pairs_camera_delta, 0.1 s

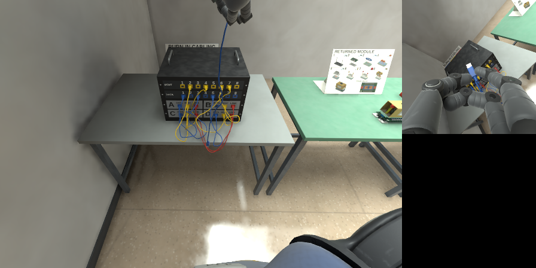R 75 -346 483, 11 -21 97, 60 79 11, 0, tips 0 -5 169, 15 21 178, -15 -25 119. Base. Head -14 46. Camera 1571, 0 -69 -72

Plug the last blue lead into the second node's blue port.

position x=+0 y=+0 z=+1 thumb thumb_x=+0 thumb_y=+15 thumb_z=-10 index index_x=+0 index_y=-22 index_z=-8 middle middle_x=+0 middle_y=+0 middle_z=+0 | base forward=+10 left=+50 turn_left=+0.1 | head pan=+0.1 tilt=+0.0
